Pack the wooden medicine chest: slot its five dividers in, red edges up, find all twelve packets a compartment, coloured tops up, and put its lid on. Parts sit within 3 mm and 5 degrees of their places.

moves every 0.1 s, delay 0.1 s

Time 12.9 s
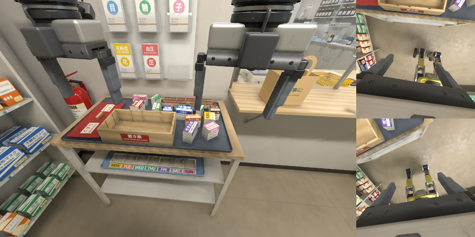C537 R524534299499600500597501477110e589491268 L456533309500600500597500477110e396487269 E514537

hold
B500500505
B500500519
B500500538
B500500553
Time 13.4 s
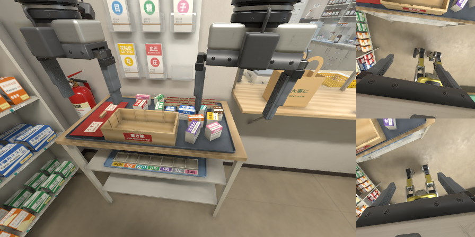C537 R524534299499600500597501477110e589491268 L456533309500600500597500477110e396487269 E514537

R498500500 L498500500 B500500560
B500500561
B500500555
B500500543
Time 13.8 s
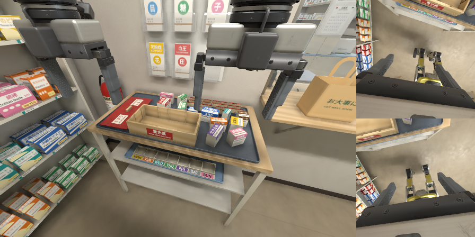C537 R524534299499600500597501477110e590491266 L455533309500600500597500477110e397487271 E514537

R501500500 B500500526
L501500500 B501500511
R502500500 L502500500 B505500509
B512500518
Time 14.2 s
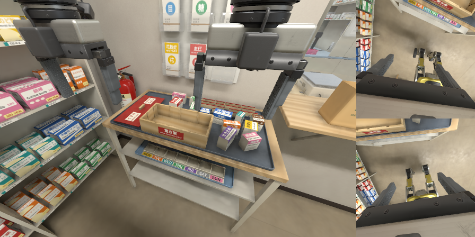C537 R524534299499600500597501477110e589491268 L456533309500600500597500477110e396487269 E514537

B519501532
L499501501 B525501543
R498500501 B531501553
L499500500 B536502562
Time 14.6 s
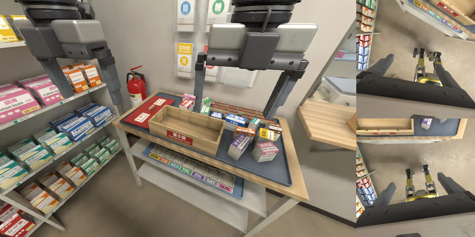C537 R524534299499600500597501477110e590491264 L456533309500600500597500477110e397487270 E514537

B539503569
B542503573
B544503576
B545503577
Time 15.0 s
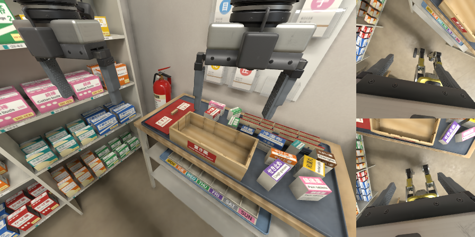C537 R524534299499600500597501477110e589491263 L455533309500600500597500477110e397487270 E514537

B545503577
B543503575
B540503570
B537502564
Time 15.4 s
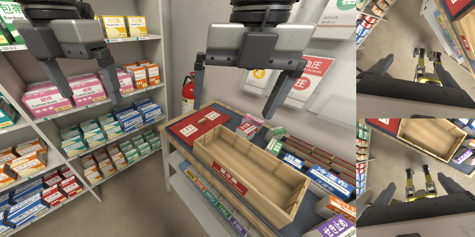C537 R524534299499600500597501477110e589491263 L455533309500600500597500477110e397487269 E514537

B532502556
B527501547
R500500499 B521501536
B515500525
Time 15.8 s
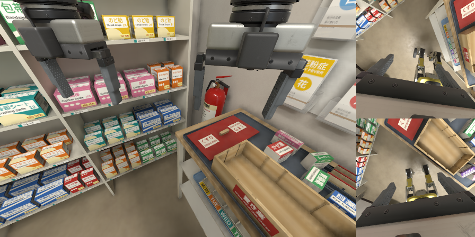C537 R524534299499600500597501477110e589491265 L455533309500600500597500477110e396487269 E514537

B508500513
R501500499 L501500500
hold
hold
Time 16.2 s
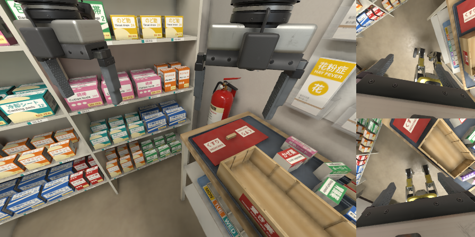C537 R524534299499600500597501477110e589491268 L456533309500600500597500477110e396487269 E514537

hold
L500500500
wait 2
E493500
E471502
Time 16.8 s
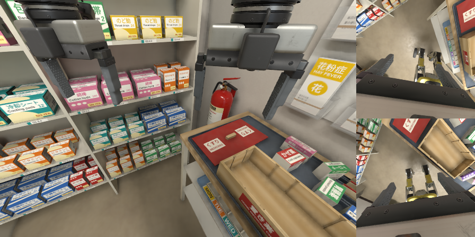C537 R524534299499600500597501477110e589491268 L456533309500600500597500477110e396487269 E514537

E439504
E405506
E378507
E362508
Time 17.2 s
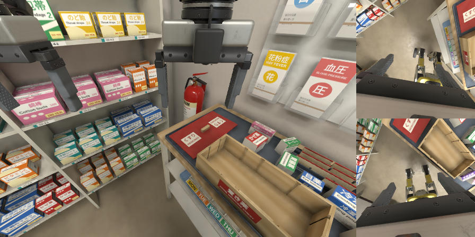C538 R504534303499600500600501504110e575491290 L435533294500600500600500504110e389486239 E498538

E360509
E371508
E395506
E430504
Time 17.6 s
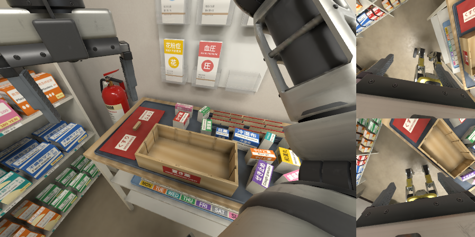C540 R462533292499600500581501559110e528490321 L409532247500600500581500559110e400485176 E464540

hold
hold
hold
hold
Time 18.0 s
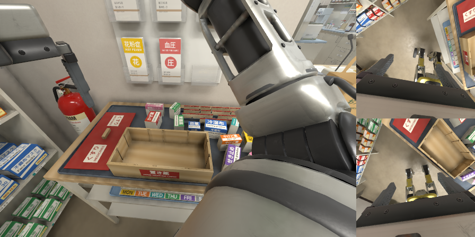C541 R451533284499600499569501572110e511490324 L407532230500600500569500572110e411485159 E454541

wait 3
B500500495
B500500482
L500500501 B500500465
R501500501 B500500450
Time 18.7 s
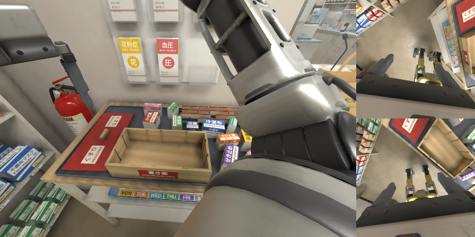C541 R451533284500600500569501572110e510490324 L407532230500600500569500572110e412485159 E454541

B500500440
L500500501 B500500434
B500500434
B500500439
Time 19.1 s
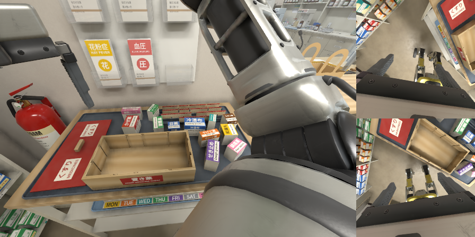C541 R451533284499600499569501572110e510490324 L407532230500600500569500572110e412485159 E454541

B500500449
B500500462
L500500499 B500500479
hold
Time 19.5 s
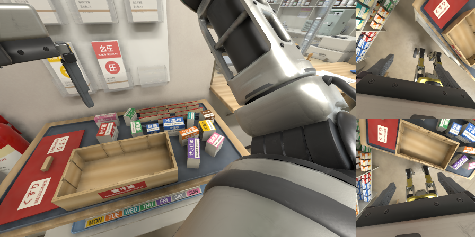C541 R451533284499600499569501572110e510490324 L407532231500600500569500572110e411485159 E454541

R499500499 L500500498
hold
hold
hold
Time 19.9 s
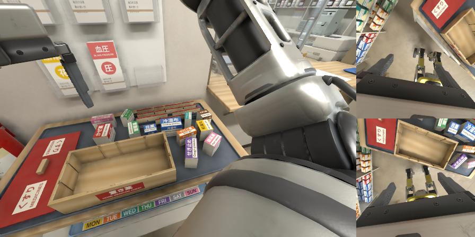C541 R451533284499600499569501572110e510490324 L407532230500600500569500572110e412485159 E454541

R505504507500502500497 L497508495500499500500
R511509515500504500490 L494519489500498500500
R520517528500509500500 L490533481500496500500
R527523539500513500492 L486545474500494500500
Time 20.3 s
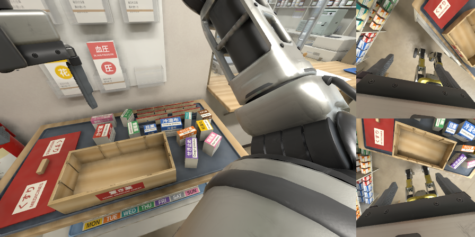C541 R453535287499600499571501570100e513491327 L406536228500600500568500573110e411488156 E454541

R531526544500517500500e544518522 L484551470500493500500
R532527545500520500491e547518517 L483551470500492500500
R533527545500522499500 L484547472500493501500
R533528545500524499492 L487542475499495501500
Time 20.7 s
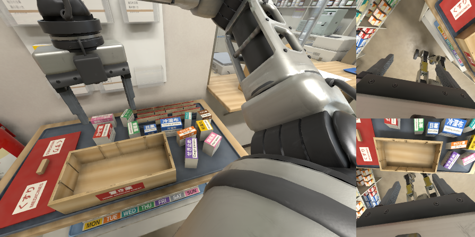C541 R466546306499600499586501551083e531499336 L400557216500600501560499580110e406508144 E454541

R532528545500526500500 L491530482499497500500
R532527545501527500492 L494518489499498500500
R533527545501528499500e540521499 L497508495
R533527545500529499492e537520496
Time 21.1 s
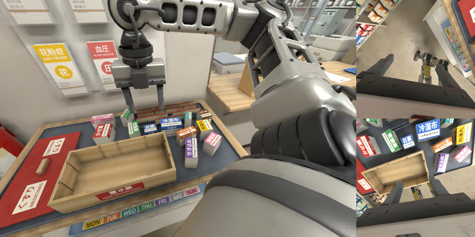C541 R480557325499600499599501515067e551510339 L395570208500600501556499583110e406533139 E454541

R532527546500530500500e534520494
R532527546501530500492
R532526545501529499500
R532527545500529499492
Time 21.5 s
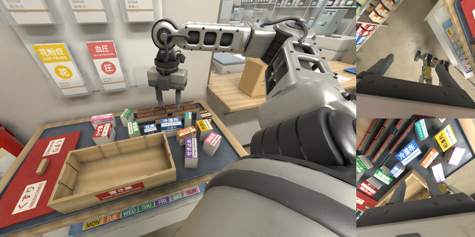C541 R494569345499600500596501470051e566519337 L395571208500600500556500583110e406534139 E454541

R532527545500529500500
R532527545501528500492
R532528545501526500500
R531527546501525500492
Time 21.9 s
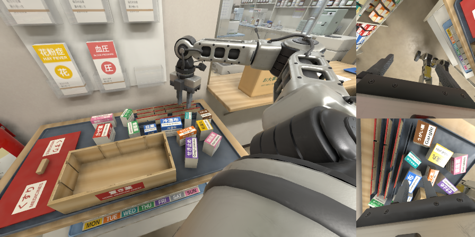C541 R510583367500600500571500429035e574527334 L395571208500600500556500583110e406534139 E454541

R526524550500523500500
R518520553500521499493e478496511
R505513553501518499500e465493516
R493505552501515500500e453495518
